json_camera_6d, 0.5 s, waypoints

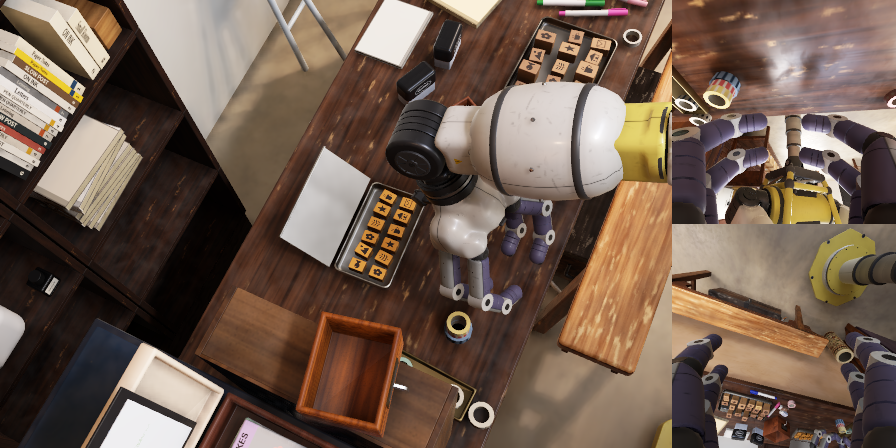R 842 -159 1131, -5 37 93, -9 92 -37, 202, tips 29 -117 235, 29 116 235, -29 116 235, -29 -116 235. L 297 84 1226, 53 60 61, 57 -78 27, 49, tips 29 38 212, 29 -37 212, -29 -37 211, -29 37 211. Camera 1279, -12 -38 -92
{"right": {"position": [0.842, -0.159, 1.131], "rotation": [0.995, 0.098, 0.016, -0.085, 0.924, -0.372], "gripper": 0.202, "thumb": [0.029, -0.117, 0.235], "index": [0.029, 0.116, 0.235], "middle": [-0.029, 0.116, 0.235], "ring": [-0.029, -0.116, 0.235]}, "left": {"position": [0.297, 0.084, 1.226], "rotation": [-0.633, -0.199, 0.748, 0.567, -0.777, 0.273], "gripper": 0.049, "thumb": [0.029, 0.038, 0.212], "index": [0.029, -0.037, 0.212], "middle": [-0.029, -0.037, 0.211], "ring": [-0.029, 0.037, 0.211]}}

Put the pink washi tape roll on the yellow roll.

{"right": {"position": [0.842, -0.159, 1.131], "rotation": [0.995, 0.099, 0.017, -0.086, 0.924, -0.372], "gripper": 0.202, "thumb": [0.029, -0.117, 0.235], "index": [0.029, 0.116, 0.235], "middle": [-0.029, 0.116, 0.235], "ring": [-0.029, -0.116, 0.235]}, "left": {"position": [0.415, -0.059, 1.279], "rotation": [-0.596, -0.132, 0.792, 0.531, -0.805, 0.264], "gripper": 0.050, "thumb": [0.029, 0.038, 0.212], "index": [0.029, -0.037, 0.212], "middle": [-0.029, -0.037, 0.212], "ring": [-0.029, 0.037, 0.211]}}
